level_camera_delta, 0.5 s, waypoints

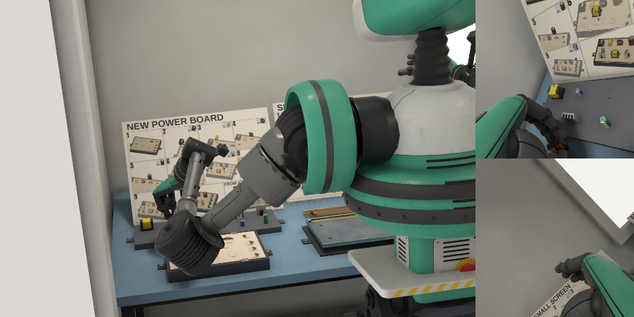R 406 298 1600, -90 5 43, 42 -11 90, 96, tips 15 -12 123, 21 106 124, 4 106 125, -13 107 122, -28 104 102. L -186 623 1478, -1 100 0, 77 1 -64, 10, tips 14 -33 124, 24 -58 125, 6 -59 125, -10 -41 58, -22 -41 52. Base. Camera 1505, -2 31 95, 100 6 0

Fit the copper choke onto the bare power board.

R500500500500500500500 L567521471500574499490t501489497i498507498m499504498r500497498l500500500 B500500500
